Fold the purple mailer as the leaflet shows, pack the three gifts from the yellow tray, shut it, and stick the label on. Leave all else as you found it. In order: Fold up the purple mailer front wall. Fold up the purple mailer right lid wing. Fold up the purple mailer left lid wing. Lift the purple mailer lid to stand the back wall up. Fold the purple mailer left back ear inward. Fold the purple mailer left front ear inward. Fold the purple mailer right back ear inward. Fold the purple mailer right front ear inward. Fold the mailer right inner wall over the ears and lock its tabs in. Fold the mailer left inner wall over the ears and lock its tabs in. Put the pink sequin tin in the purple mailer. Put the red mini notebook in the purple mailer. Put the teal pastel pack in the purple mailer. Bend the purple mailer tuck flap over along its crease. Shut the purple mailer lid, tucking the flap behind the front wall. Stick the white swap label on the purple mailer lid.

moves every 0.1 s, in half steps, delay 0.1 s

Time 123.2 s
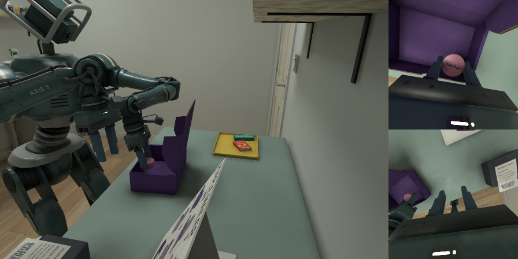C521 R446580405516599494462500407038e375549372 L461619458527596497488500401048e473565530

L504566501e494526502
L502548501
L500522500
hold
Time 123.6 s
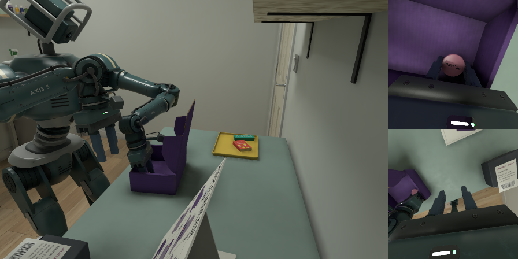C521 R446580406516599494462500407038e375549372 L462631458527596496488500401049e472570530

L498504501
hold
L498504501500500500510
L498504501500500500509
hold
